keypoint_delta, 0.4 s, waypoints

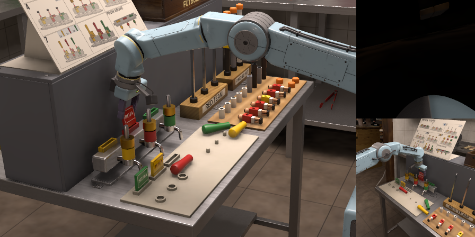R -177 605 1471, -23 97 8, 45 4 89, 55. Base. Camera 741, -2 39 92, 100 4 0

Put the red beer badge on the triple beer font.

R502505499499499512493497499 B500500500
